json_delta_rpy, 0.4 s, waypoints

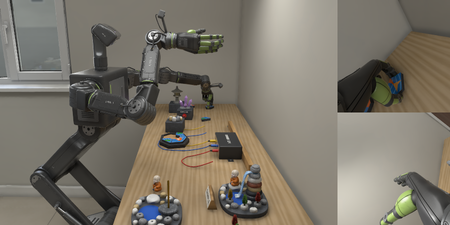R 558 -93 535, 72 67 15, 69 -69 -23, 96, tips 15 -12 123, 21 106 124, 4 106 125, -13 107 122, -28 104 102. L 420 786 19, -1 2 -100, -3 -100 -2, 48, tips 15 -15 125, 24 -78 125, 7 -78 125, -10 -41 66, -21 -39 60. Base. Camera 753 -1347 579, -27 92 -27, 96 28 -1

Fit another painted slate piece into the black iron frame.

{"right": {"position": {"x": 0.2, "y": -0.1, "z": 0.0}, "rotation": {"roll": 0.1, "pitch": 0.0, "yaw": 0.0}}, "left": {"position": {"x": 0.3, "y": -0.1, "z": -0.8}, "rotation": {"roll": 0.0, "pitch": 0.1, "yaw": 0.0}, "grip": 0.34, "thumb": {"thumb_x": 0.8, "thumb_y": -6.6, "thumb_z": -1.0}, "index": {"index_x": -0.9, "index_y": 2.2, "index_z": 0.1}, "middle": {"middle_x": -0.8, "middle_y": 3.8, "middle_z": -1.0}, "ring": {"ring_x": 0.0, "ring_y": 0.0, "ring_z": -2.0}, "little": {"little_x": 0.0, "little_y": 0.0, "little_z": -2.0}}, "base": {"forward": -0.1, "left": -0.2, "turn_left": 0.0}}
